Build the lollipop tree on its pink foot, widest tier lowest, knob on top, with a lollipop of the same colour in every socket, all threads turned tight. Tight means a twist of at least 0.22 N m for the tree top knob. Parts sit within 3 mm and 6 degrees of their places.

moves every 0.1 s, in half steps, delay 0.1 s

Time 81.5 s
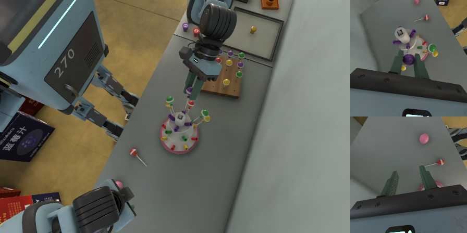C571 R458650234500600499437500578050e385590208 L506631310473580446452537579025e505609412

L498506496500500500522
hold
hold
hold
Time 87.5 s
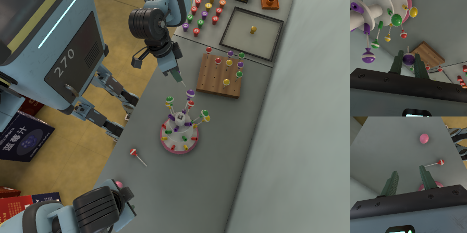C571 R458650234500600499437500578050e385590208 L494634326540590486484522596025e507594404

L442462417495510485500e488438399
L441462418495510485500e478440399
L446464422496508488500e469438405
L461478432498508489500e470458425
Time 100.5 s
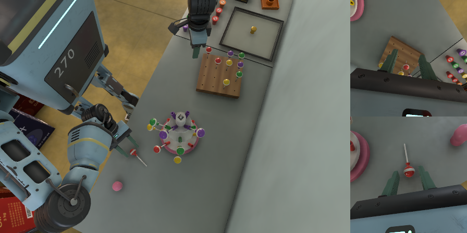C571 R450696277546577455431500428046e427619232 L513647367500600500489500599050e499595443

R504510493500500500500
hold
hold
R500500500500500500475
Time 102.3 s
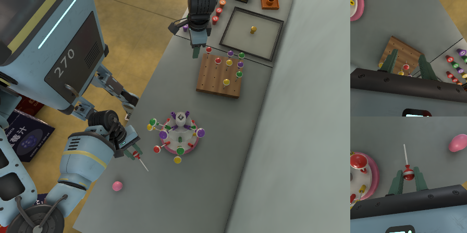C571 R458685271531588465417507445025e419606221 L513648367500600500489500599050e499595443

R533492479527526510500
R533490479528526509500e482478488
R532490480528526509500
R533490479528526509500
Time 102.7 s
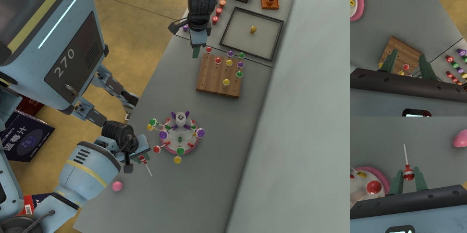C571 R465683266519596479407510464025e414602218 L513647367500600500489500599050e499595443

R532492480527526510500
R532490480525526509500
R534490481525524509500
R535490480527524510500
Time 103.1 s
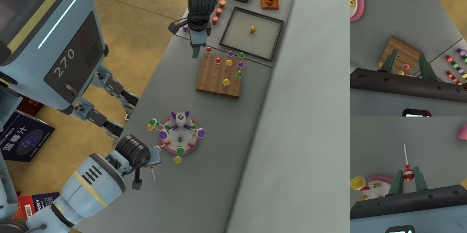C571 R473681262508600498401507486025e412601217 L513648367500600500489500599050e499595443

R535490480528526509500
R534488481528526509500
R534488481527526510500
R535488483525526509500
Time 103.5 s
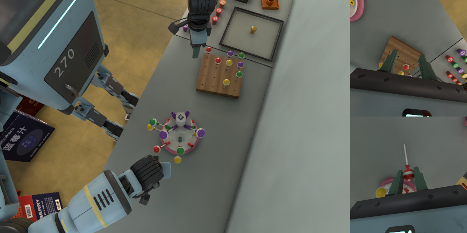C571 R480679258502599515400501504025e413602217 L513648367500600500489500599050e499595443

R535488483525526509500 L500500500
R536486481527526510500
R536486481528526509500
R537488484528526509500
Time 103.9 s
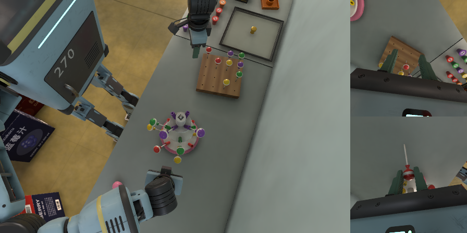C571 R488676254499594534403491523025e416605219 L513647367500600500489500599050e499595443

R539486487525526509500
R542484494525526509500
R544486502527526510500e535510523
R545486508527526510500e537510527
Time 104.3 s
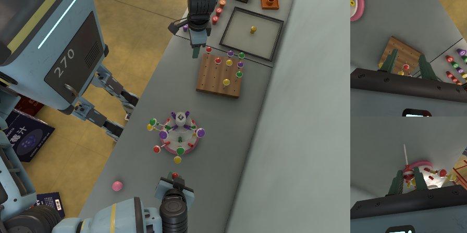C571 R496673252501586552410478538025e422608223 L513647367500600500489500599050e499595443

R548484517525526509500
R548484525526526508500
R549488535528526509500
R554486542527526510500
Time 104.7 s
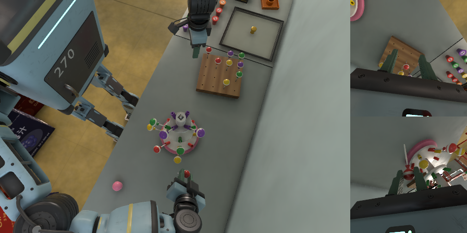C571 R507670256506574567421463549025e429611230 L513647367500600500489500599050e499595443

R557482552525526509500
R555486555525526509500
R541498551522520507500
R526508544516514505500
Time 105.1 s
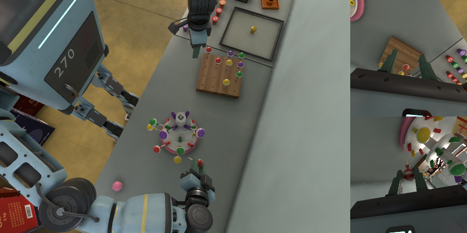C571 R518667267515561578434447554025e436615239 L513647367500600500489500599050e499595443

R514508526508508503500
R504502508503504499500
R500500500
hold
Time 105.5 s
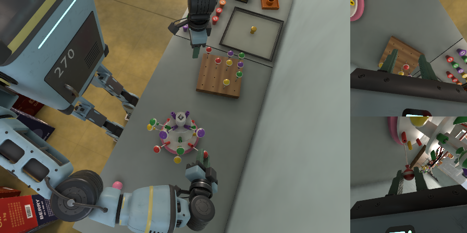C571 R520668272518557580438443554025e436617240 L513647367500600500489500599050e499595443

R499502502
R495506504e494496491
R489510505501502498500e485502486
R487514508e484508487
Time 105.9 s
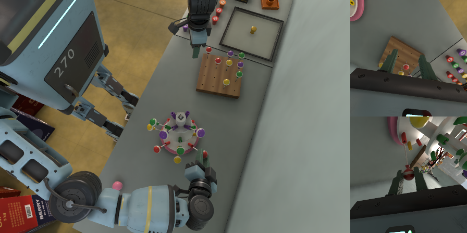C571 R519669273519557580438444554025e435617238 L513648367500600500489500599050e499595443

R489518510
R488526514
R490524515
R492516509
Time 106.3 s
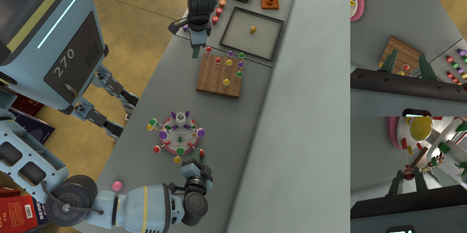C571 R517673275519556580438444554025e433620237 L513648367500600500489500599050e499595443

hold
hold
hold
R499504502499498502522 L525516488499502490497
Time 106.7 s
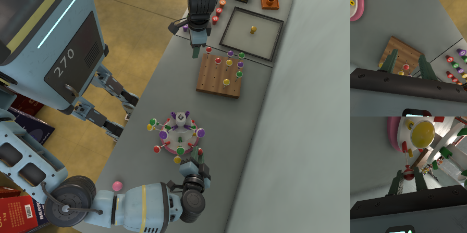C571 R517674275520556580438444554025e432620237 L513648367500600500489500599050e499595443

L551532474500506478495
R500502500500500500500 L566542465501508469500
L572544459501510465500e514512461
L576546457501512462500e513514458
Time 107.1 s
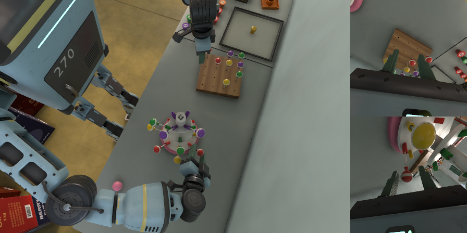C571 R516675276519556580438444554047e432620237 L526655361520598500494501600045e502598436

R498496496 L578548458501512462495e510520459
R490482472497500501500 L578548458500510464500e509526458
R476468446493500503500 L575544458500510464500e507526459
R455466434482500505500 L566538462500510467500e505524463
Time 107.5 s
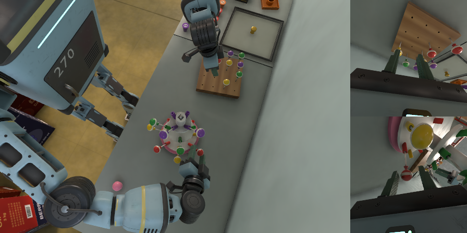C571 R515672272519558580438444555047e430618233 L541664353542591499501501600040e504603427

R436470437471498507500 L551530469499508473500e503520471
R430470440466500509500 L530516484498504484500
R425474446462500511500
R424474448462500511500e439440455 L502502501
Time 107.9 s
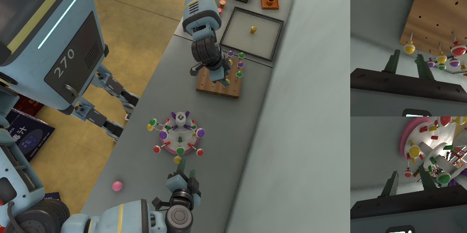C571 R502666258516574565441454566047e416607219 L550669348555583497505500600040e504606423

R423472450463500509500e441442462
R421474453465500510500e440448468
R419476456463498512500
R419472459462498511500
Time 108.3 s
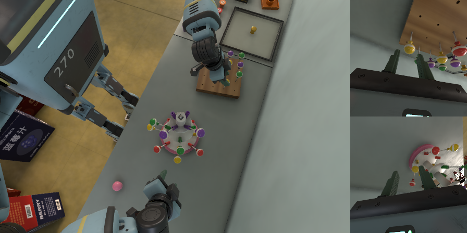C571 R483659246509592539443472578047e403595212 L550670348555583497506500600040e504606423

R418470461462500511503
R416470464463500512500
R417470467465500510500
R427474473467500510500
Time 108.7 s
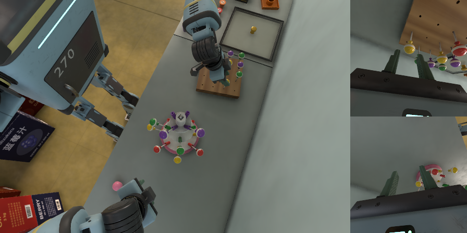C571 R468654239503599516445489582050e390589209 L550669348555583497506500600040e504606423

R439478479473500509500
R466488490
R489496495496498502500
hold
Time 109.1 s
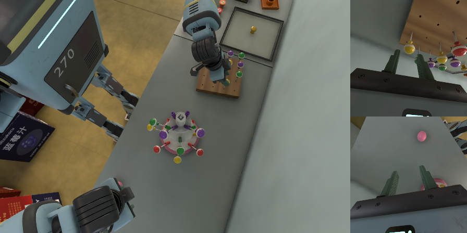C571 R457650235500600500445500583050e385588208 L550669348555583497505500600040e504606423

hold
L503518499501500498500
L508538498
L513544499
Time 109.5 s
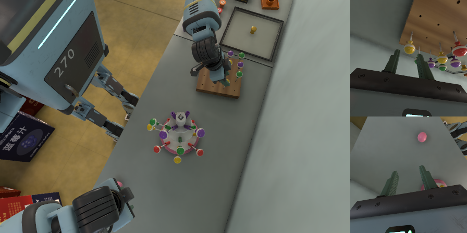C571 R457650235500600500444500583050e385588208 L550672348556583497505500600040e504608422

L516532498
L513518499
hold
hold
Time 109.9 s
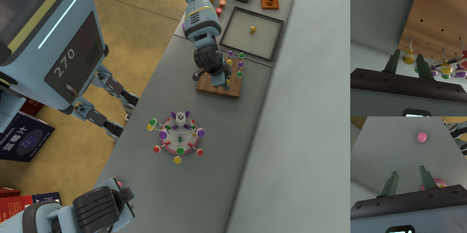C571 R458650235499600500444500583050e385588208 L553678348556583497505500600040e504610421

L498500499498502499480
hold
L499500502500500500500
hold
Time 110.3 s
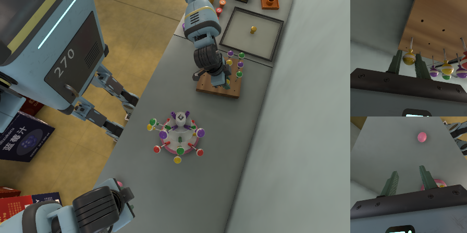C571 R457650235499600500444500583050e385588208 L553678347556583496506500600025e504610421

L500494500
L500468500500500500495
L498440496e506466506
L492430480498506506500
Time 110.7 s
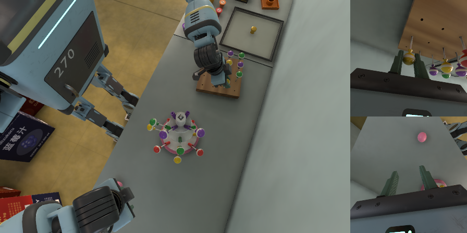C571 R458650235499600500444499583050e385588208 L553673348556583496506500600025e504607422

L485442461498512513500
L479470441497520519500
L479492426495524523500
L477504423494526524500
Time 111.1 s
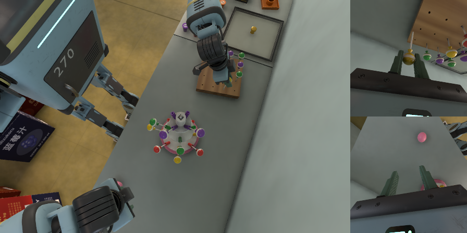C571 R457650235499600500444499583050e385588208 L549664336544589488519504598025e505603417

L476506424494526524500e502502449
L474504423492526523500e502502446
L476502424494524524500
L476504424494524524500
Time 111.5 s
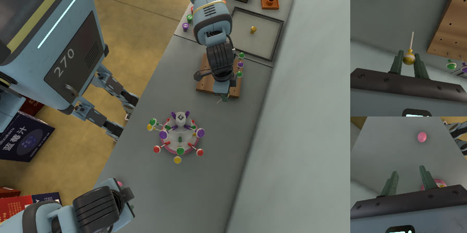C571 R457650235499600500444500583050e385588208 L544665321526594478534513593025e506604405

L476502424494526524500
L474504426495526523500
L474504426495524523500
L475504429495524523500
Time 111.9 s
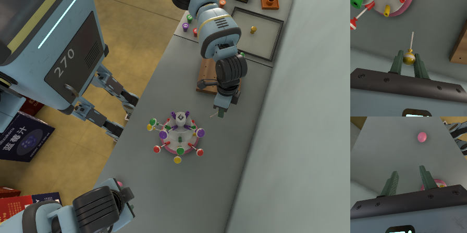C571 R458650235499600500444500583050e385588208 L539666305504596471547524585025e503608388

L477502432493524522500
L476508446495520518500
L476518460497514512500
L484516477498508506500
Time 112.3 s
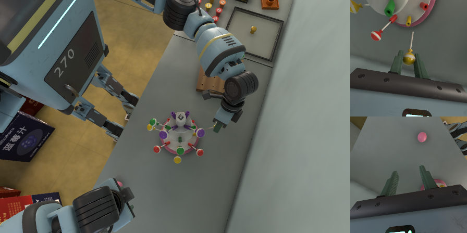C571 R458650235499600500444500583050e385588208 L533667292484593468556535575025e495609370

hold
hold
hold
L495506504501500503500
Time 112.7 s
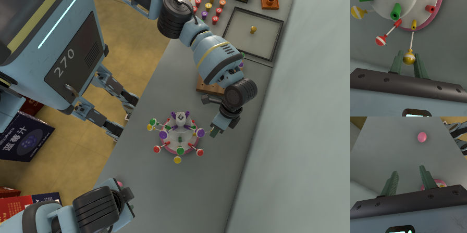C571 R458650235499600500444500583050e385588208 L532668290482593468557537574025e494609368

L488512504501500506500
L486514503
L489514502
L491514506500496500500
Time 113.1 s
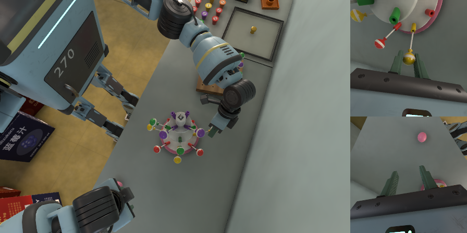C571 R457650235499600500444499583050e385588208 L530671291479593468556538574025e494611369

L493512507500494500500
L493510510500492500500
L495510511500490500500e515502529
L493512510500492500500e511504527
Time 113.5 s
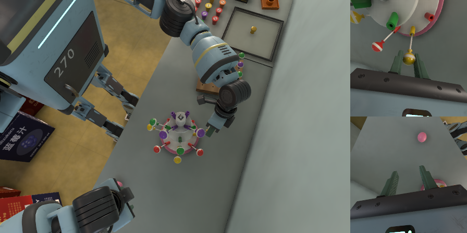C571 R457650235499600500444499583050e385588208 L528673293481593467551538577025e497613375

L493512507500494500500
L492512504
L491512503502500501522
hold
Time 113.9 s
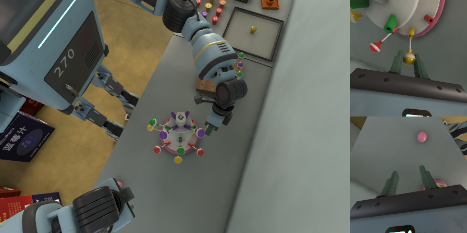C571 R458650235499600500444499583050e385588208 L528674293483592466549538578026e498614378

hold
hold
L502494501
L507470514
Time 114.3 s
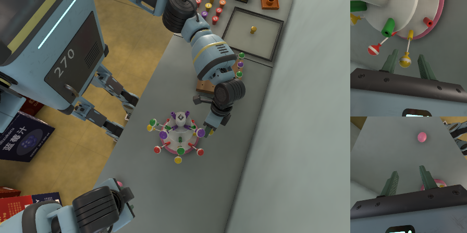C571 R457650235499600500444500583050e385588208 L527675294482593467549538578047e498614378

L516446534503500499500
L519448565508500496500
L521466592511500495500
L521482607513502494500e525478590
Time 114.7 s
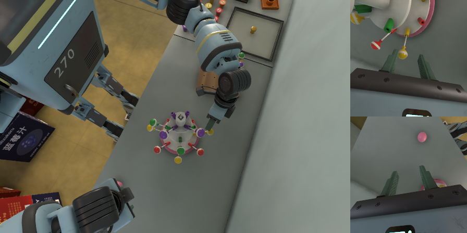C571 R457650235500600500444499583050e385588208 L530666304484594470550534580047e503610391

L522486608513502494497e520476587
L521490607514502493500e512482584
L521496610514502493500e506486583
L521500610514502493500e501486579
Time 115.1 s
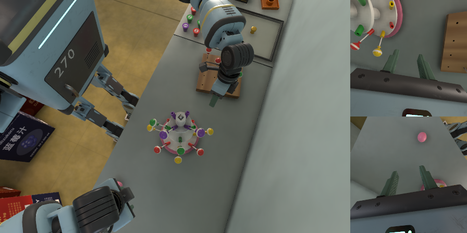C571 R457650235499600500444499583050e385588208 L534663327489597479552523582044e506605410

L521504610513500494500e496488576
L522508608513500494500e493490572
L524510609514502493496
L521516610514502493500
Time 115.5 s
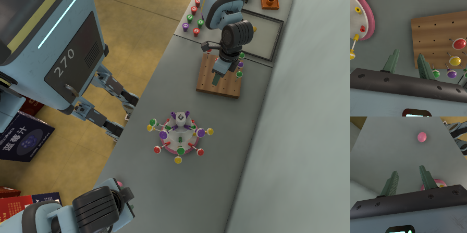C571 R457650235499600500444499583050e385588208 L539664350494599489554512584044e504603426

L522516605513502492500
L519518591512500493500
L516516575511500495500
L510510543
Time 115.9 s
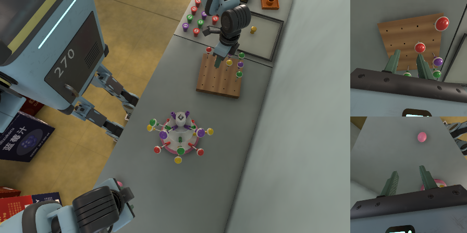C571 R457650235499600500444500583050e385588208 L543668373500600499555501584040e501603438

hold
hold
hold
hold
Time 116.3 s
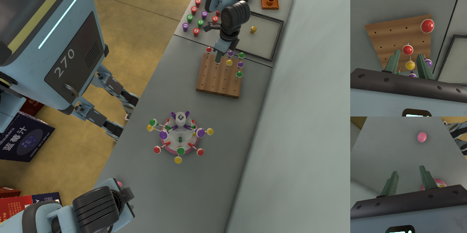C571 R457650235499600500444499583050e385588208 L544669375500600500555500584040e500603438

L498522499502500501500
L495544497e501512491
L495552497e501514491
L498540499
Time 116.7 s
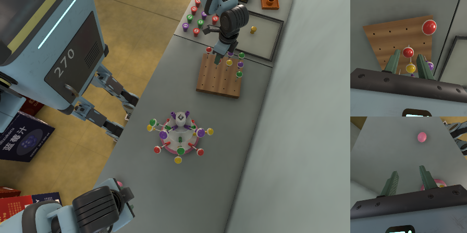C571 R457650235499600500444499583050e385588208 L543675375499600500555500584040e501605437

L500526500
hold
L500500500
L500498500500502500480
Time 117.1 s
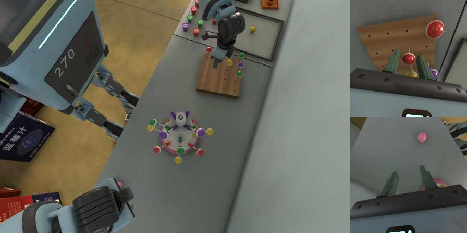C571 R458650235499600500444500583050e385588208 L543679375500600500555500584040e501607436

hold
L500500500500500500500
hold
L500496500
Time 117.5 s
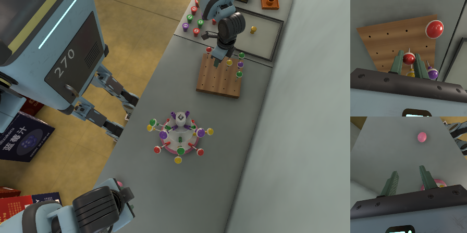C571 R457650235499600500444500583050e385588208 L543679375500600500555500583024e501607436

L498468499
L496436495
L490428472494500506500
L478442445488500514500
